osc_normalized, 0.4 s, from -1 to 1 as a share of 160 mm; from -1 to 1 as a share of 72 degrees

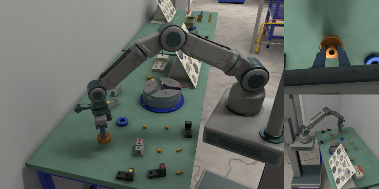R 561 392 917, 0 0 -100, 66 -75 0, 26. Base. Camera -47 1029 1679, 44 -71 -55, -86 -51 -4

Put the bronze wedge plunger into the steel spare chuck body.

[-0.072, -0.536, 0.135, -0.001, 0.001, -0.012, 1.00, 0.000, 0.000, 0.000]
